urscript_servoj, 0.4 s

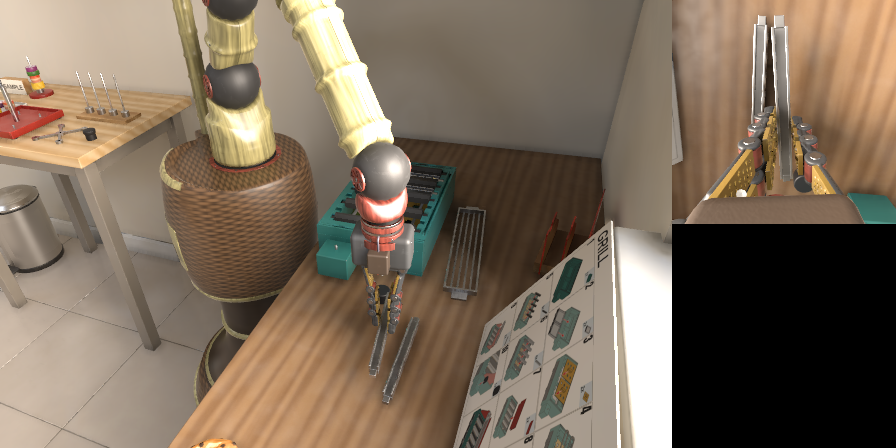R joints 81 24 32 82 1 42 45, 130 -606 852, 1 -1 -100, -81 58 -1, 15. Torso joints 181. Base. Camera -136 -1169 1458, 27 79 -55, 93 -36 -6
servoj([1.4098, 0.4113, 0.5554, 1.4345, 0.0090, 0.7258, 0.7775])
rq_move(226)
set_torso([0.181])
set_base([0.000, 0.000, 0.0000])

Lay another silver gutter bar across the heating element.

servoj([1.3515, 0.2527, 0.5551, 1.5591, -0.0004, 0.7699, 0.5505])
rq_move(239)
